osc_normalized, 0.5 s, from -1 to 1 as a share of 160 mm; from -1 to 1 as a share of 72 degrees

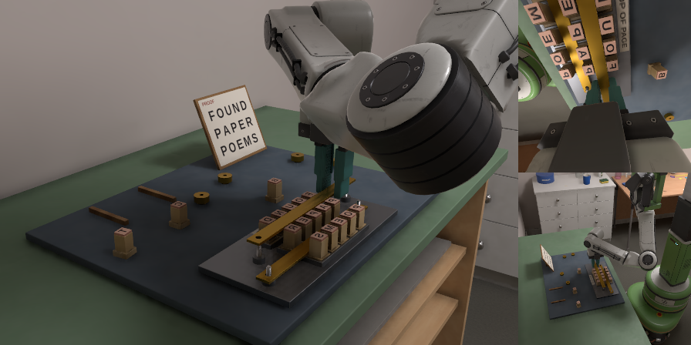R 596 -18 65, 1 -1 -100, 99 -14 1, 19. Base. Camera 335 718 385, 43 -83 -36, -89 -46 0

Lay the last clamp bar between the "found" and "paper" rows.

[0.002, 0.005, -0.041, 0.000, 0.000, 0.000, 1.00, 0.000, 0.000, 0.000]
